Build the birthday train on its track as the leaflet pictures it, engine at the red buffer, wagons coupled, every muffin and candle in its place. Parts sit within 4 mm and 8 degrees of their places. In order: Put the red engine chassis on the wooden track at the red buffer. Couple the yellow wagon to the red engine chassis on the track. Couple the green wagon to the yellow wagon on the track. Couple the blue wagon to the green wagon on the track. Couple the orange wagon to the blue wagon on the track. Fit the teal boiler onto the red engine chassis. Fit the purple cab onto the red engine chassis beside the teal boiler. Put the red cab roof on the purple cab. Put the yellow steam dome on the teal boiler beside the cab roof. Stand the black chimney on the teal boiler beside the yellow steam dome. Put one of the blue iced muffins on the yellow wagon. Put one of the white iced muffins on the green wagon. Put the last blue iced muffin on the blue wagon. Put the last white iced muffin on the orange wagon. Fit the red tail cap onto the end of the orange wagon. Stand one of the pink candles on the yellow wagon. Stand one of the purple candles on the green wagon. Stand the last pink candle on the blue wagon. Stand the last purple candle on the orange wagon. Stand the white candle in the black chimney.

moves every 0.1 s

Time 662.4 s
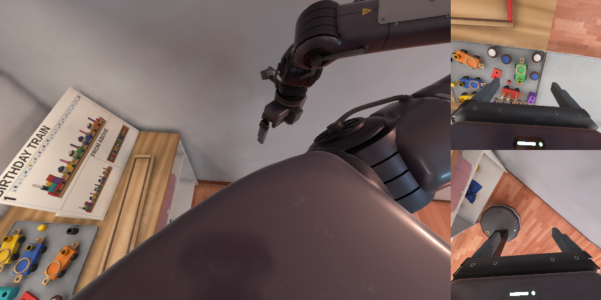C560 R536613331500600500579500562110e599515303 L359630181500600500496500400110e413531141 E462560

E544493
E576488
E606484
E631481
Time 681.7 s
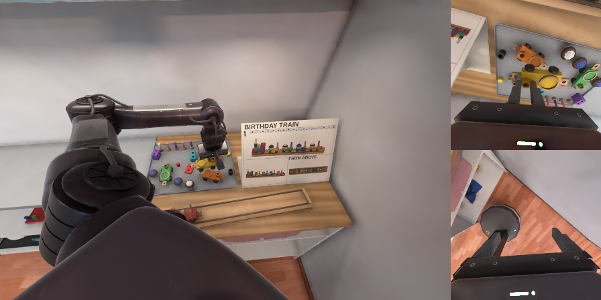C548 R600617209500600500574500433110e582519143 L483649366493595530403500476018e418567334 E542548

L507500444500502500500e507496505
L509500452500502500500e514491511
L510501455499502500500e521488515
L511501454499502500500e532485518
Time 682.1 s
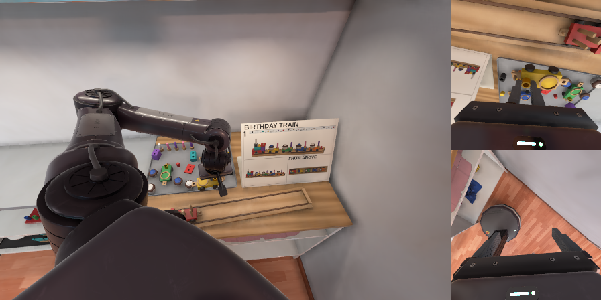C548 R600617210500600500574500433110e582519143 L487649344494595531402501479018e423563338 E542548

L511503453499502500500e542485520
Re501501500 L509510459500502501500e548489518
L507518469e547496514
L505526482e535500509
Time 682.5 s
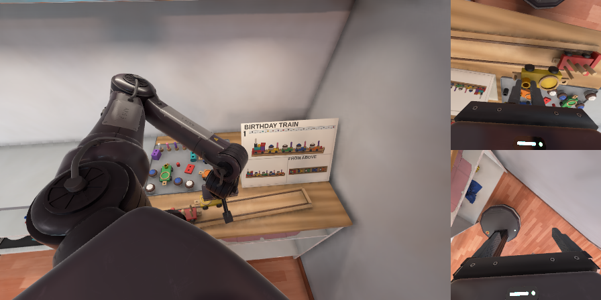C548 R600617210500600500574500433110e582519143 L492654327494595531402500482018e443559346 E542548

L501531492e520507504
L499524498
L498515499
L499507499
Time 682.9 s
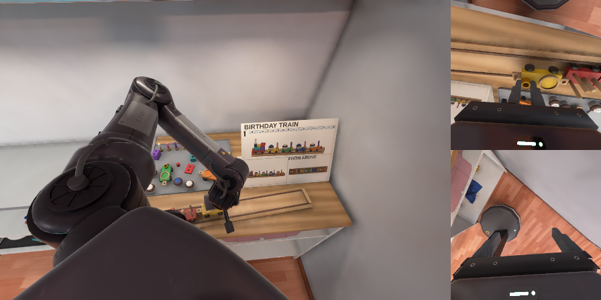C548 R600617209500600500574500433110e582519143 L492665325494595531402500482018e448562346 E542548

hold
L500499500500501500500
L499499500
hold
